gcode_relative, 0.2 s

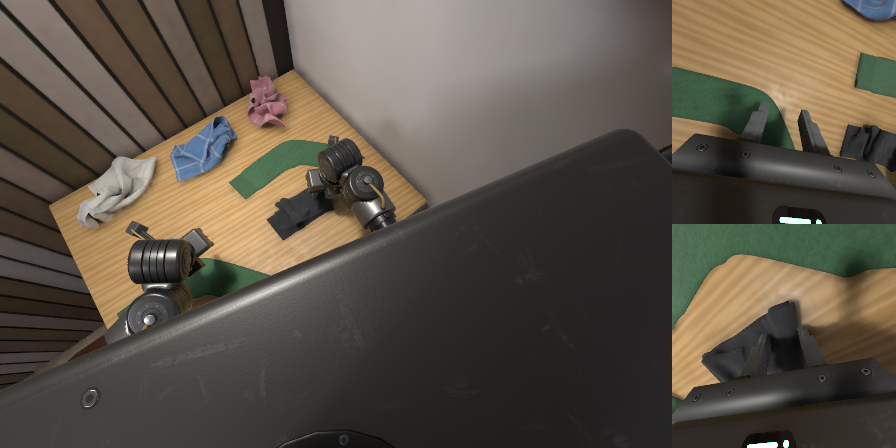R 477 -150 843, 23 13 -96, -16 -97 -17, 39. L 419 195 917, 42 4 -91, 29 -95 9, 42. Base. Head -24 68. Camera 102 -23 1572, 34 -15 -93, -41 -91 0

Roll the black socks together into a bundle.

T1 G91 G1 X1.0 Y-0.1 Z-1.9
